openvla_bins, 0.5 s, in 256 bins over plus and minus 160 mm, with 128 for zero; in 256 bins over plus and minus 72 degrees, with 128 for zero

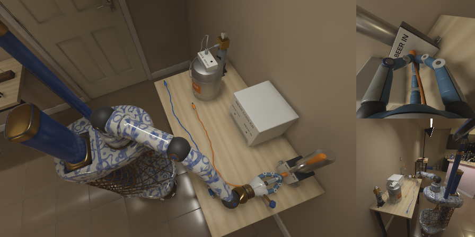R 458 272 798, 94 -29 19, -1 52 85, 4, tips 0 -12 146, 6 3 145, -10 6 147. Base. Camera 1760, -11 -48 -87

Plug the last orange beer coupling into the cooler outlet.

88 97 104 130 120 133 68 128 117 129 140 135 130 116 134 130 128 128 128
